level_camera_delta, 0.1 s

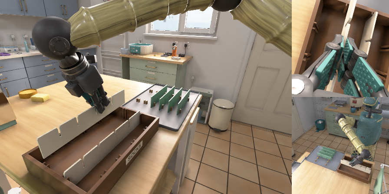R -138 232 453, 22 88 42, 88 0 -47, 4. Camera 1226, 1 41 91, 100 -3 0

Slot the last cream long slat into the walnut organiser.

R500503500500500500496
